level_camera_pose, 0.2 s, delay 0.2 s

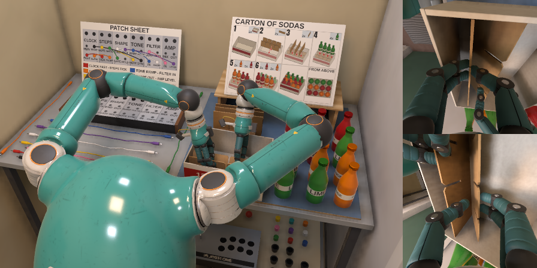R 108 857 916, -14 86 -49, 24 51 82, 17, tips 0 -9 145, 12 26 147, -12 23 147. L 16 850 899, 29 94 -17, 29 8 95, 0, tips 0 7 143, 12 -7 145, -12 -6 146. Base. Camera 955, -1 63 78, 100 2 0
R527714479486586451524551582017t500500500i500500500m500500500 L504712475529594483529508595000t500500500i500500500m500500500 B500500500

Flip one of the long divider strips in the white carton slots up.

R527715480486586451524551582005t500504500i500492500m500492500 L504715475528595483529509595000t500477487i500517492m500519491
